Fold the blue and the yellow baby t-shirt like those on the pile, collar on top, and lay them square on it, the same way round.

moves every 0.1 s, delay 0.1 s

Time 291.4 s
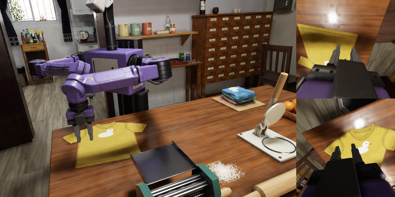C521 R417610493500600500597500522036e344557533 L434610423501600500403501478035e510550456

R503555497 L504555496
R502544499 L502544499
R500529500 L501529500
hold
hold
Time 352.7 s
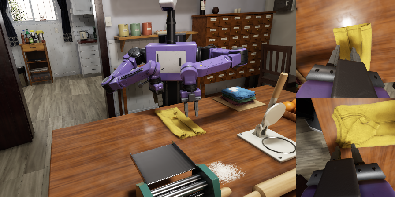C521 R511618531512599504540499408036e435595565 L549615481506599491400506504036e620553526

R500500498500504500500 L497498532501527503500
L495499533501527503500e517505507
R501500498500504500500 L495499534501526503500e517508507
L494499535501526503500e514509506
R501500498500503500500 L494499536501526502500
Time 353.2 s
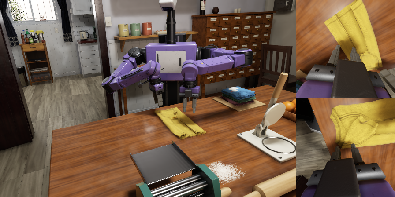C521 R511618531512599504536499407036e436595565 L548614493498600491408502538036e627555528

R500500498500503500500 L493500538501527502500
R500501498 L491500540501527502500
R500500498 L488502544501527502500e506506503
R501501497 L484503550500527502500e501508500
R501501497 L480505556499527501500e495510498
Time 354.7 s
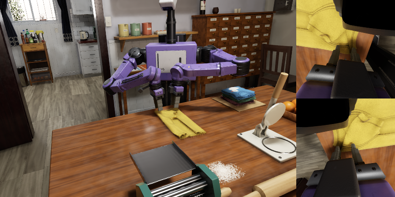C521 R511627530512599503532499405036e436599569 L534627539488599496468500595036e623566527

R500502501
L500501500
hold
hold
hold
R500503500500501499500 L500503500499501500500
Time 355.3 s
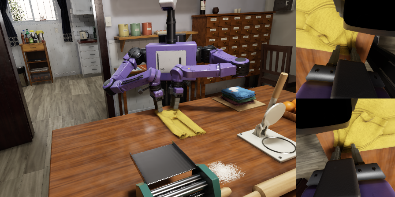C521 R511628531512599503533499405036e436600570 L534628539488599496468500595036e623567527

R500507499499501499500 L500507500498501500500
R500510499 L500510499497501499500
R500511499498501499500 L500511499497500499500
L500508499
R500505499
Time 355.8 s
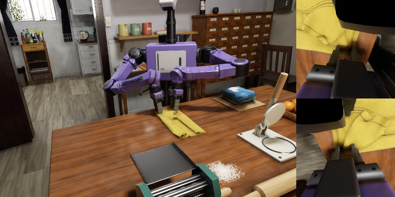C521 R511631531513599502532498405036e436602571 L534631539488599493468503595036e623568527

hold
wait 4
R500501501 L500501500
L500502500
R500502500 L500503500
L500504500
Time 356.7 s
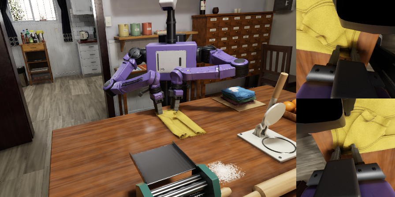C521 R511632531514599501531497405036e436603573 L534632539489599493468503595036e622569527

R501502500 L500504500
hold
hold
R500501500
hold
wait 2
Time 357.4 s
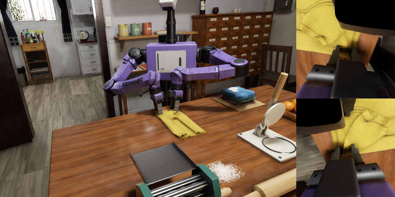C521 R511632531514599501531497405036e436603573 L534632539489599492468504595036e622569527

R500502500
hold
hold
R500502500
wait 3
R500502500499500499500
R500503500498500499500
R500503500497500498500
hold
hold
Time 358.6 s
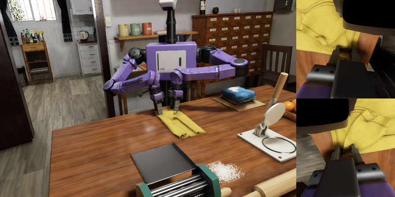C521 R511633531514599499531495405036e435603574 L534632539489599492468504595036e622569527

hold
hold
R500502500
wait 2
R500503500500500500490 L500503500500500500490
R500502500500500500490 L500503500500500500490
R500502499500500500490 L500502500500500500490
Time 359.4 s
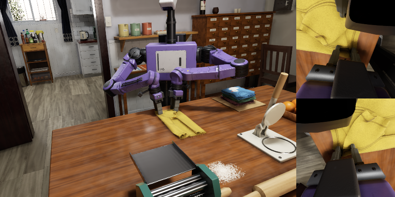C521 R511633531515599498531493405026e435604574 L534632539489599492468504595032e622569527

R500502499500500500490 L500502500501500500490
R500502499500500500491 L500502500501500500490
R500502500500500500492 L500503500501500500491
R500503500 L500503500500500500492
R500503500500500500495 L500503500500500500495
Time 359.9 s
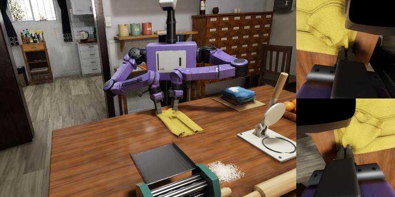C521 R511632531515599498531493405009e435604574 L534632539489599492468504595010e622569527

R500502500500500500495 L500502500500500500495
hold
R500503500
L500503500
L500503500501500500490
hold
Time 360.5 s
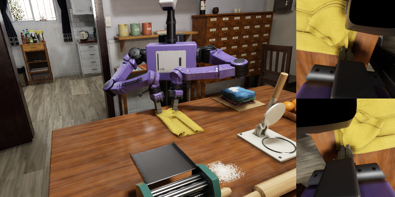C521 R511632531515599497531493405006e435604575 L534632539489599492469504595006e622568527

hold
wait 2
R500497499502499500500 L500498499
R501491498503499501500 L501492498
R501481496504499501500 L502482496500499501500
R502472494503499502500 L503473494e506485501
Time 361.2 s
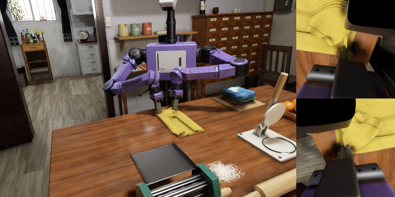C521 R511631531515599499532494405006e435603574 L534631538489599493469503595004e622568527

R503465490503500502500 L504466491501499501500e508483502
R504461487503500502500 L505462488e509480502
R506459483503500501500 L506459483502500500500e511479503
R507458481 L507458480502500501500
R508458480502500500500e510465473 L507458480
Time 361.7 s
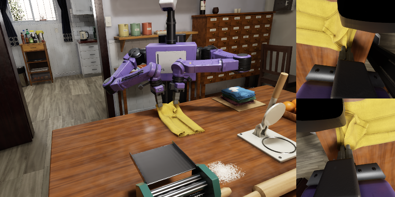C521 R512618526513599503532499405006e437596564 L536618534488599494468502595004e625561527

R508458480 L508459480502500501500
R507459480 L507459480
R507459479e510463479 L508459479
R507459479e510461480 L508459478e505481504
R508459478 L508459478e503483504
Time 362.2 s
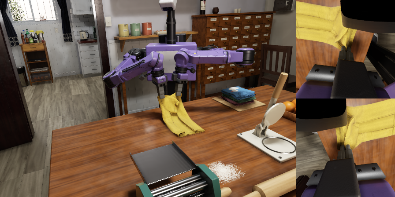C521 R515603518513599505532501405006e441583555 L538603526487599496468500595004e629553529

R508459478 L508459478e502483504
R508459478 L508460478e501482504
R508460478 L508460478e500481504
R508460479500500501500 L508460479e500482504
R508462480 L508462480e498484503
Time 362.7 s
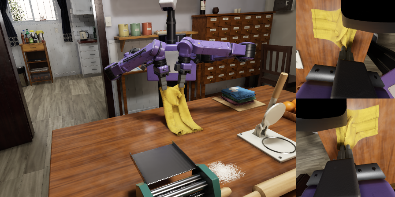C521 R518587510513599505532501405006e446569549 L541587518487599496468500595004e630547531

R507465481 L507465482
R506471485e512470495 L506471485e499490502
R504477488e508475497 L504478488e498489502
R502486492e504483499 L503485492e498493501
R501492496
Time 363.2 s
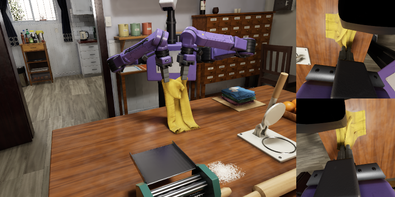C521 R520576504512599505532501405006e452557545 L543576512487599496468500595004e630541532

hold
hold
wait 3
R501497497 L501497498
R502493494 L502493495500500499500
R503486490 L503486491
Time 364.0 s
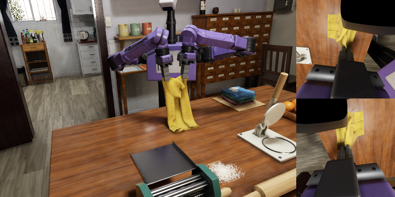C521 R520574503512599505532501405006e452555545 L544574511487599496468500595004e630540532

R504481488499500500500 L504481488
R504476486 L505476486
R505472485 L506472484
R505469484 L506469484
R505467485 L506467485500500499500e492486502
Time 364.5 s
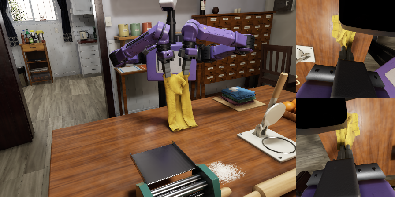C521 R521567498512599505532500405006e457548545 L545567506488599496468500595004e629537533

R505466486 L505466486
R505465488 L504465488
R503465491 L503465491
R502465494 L502465495
R501464497 L502464497
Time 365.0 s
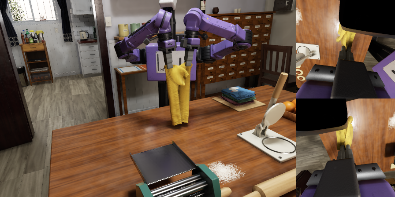C521 R523555493512599505532500405006e465537545 L547555501488599496468500595004e625530534

R500464499 L501464499e490482506
R500463500 L500463500
R500464500 L500464500
R500465500 L500465500
R500468500 L500468500
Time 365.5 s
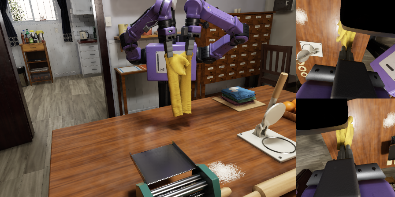C521 R524541492512599505532500405006e473526549 L547541500488599496468500595004e621523536

R500473500 L500473500
R500479500 L500479500
R499486500 L500487500
hold
R499497500499500500500 L500497500
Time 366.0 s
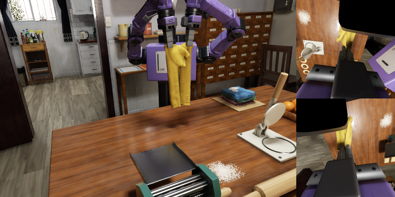C521 R524531492512599505532500405006e482519553 L547531500488599496468500595004e617517539

R500499500
hold
hold
hold
hold
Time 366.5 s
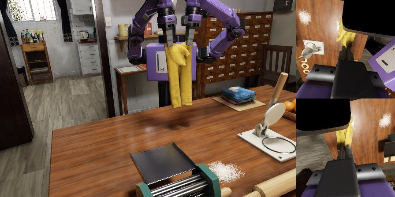C521 R524531492513599504532499405006e482519554 L547531500488599496468500595004e617516540

hold
hold
hold
hold
hold
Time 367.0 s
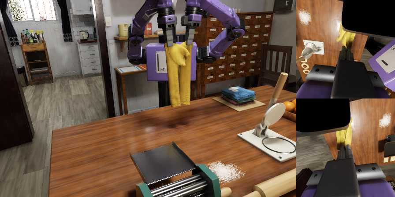C521 R524531492513599504532499405006e482519554 L547531500488599496468500595004e617516540

hold
hold
hold
hold
hold
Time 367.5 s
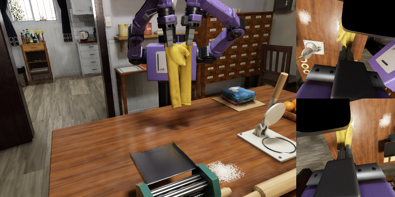C521 R524531492513599504532499405006e482519554 L547531500488599496468500595004e617516540

hold
hold
hold
hold
hold
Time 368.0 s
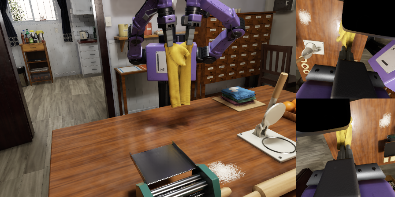C521 R524531492513599504532499405006e482519554 L547531500488599496468500595004e617516540

hold
hold
hold
hold
hold
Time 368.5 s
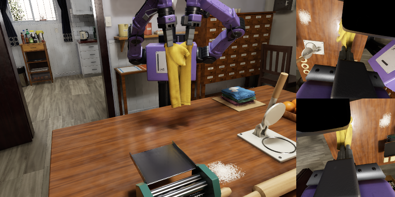C521 R524531492513599504532499405006e482519554 L547531500488599496468500595004e617516540

B500500504
B500500512
B500500524
L502500501 B500500535
B500500546
